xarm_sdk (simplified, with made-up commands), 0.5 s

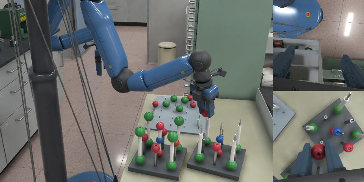R 451 -484 201, 26 11 -96, 38 -93 0, 29. L 196 215 148, 0 0 -100, 54 84 0, 94. Base. Camera -114 -1432 761, 27 87 -41, 96 -29 0
right.set_servo_cartesian([450.7, -484.3, 200.7, -179.9, -16.5, 22.2])
right.set_gripper_position(260)
left.set_servo_cartesian([195.8, 215.2, 147.7, -179.9, 0.1, 147.6])
left.set_gripper_position(850)
base.move(0.0, 0.0, 0.0)

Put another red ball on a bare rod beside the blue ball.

right.set_servo_cartesian([450.9, -487.9, 197.3, -179.9, -16.5, 21.8])
right.set_gripper_position(216)
left.set_servo_cartesian([195.8, 215.7, 147.6, -179.9, 0.1, 147.6])
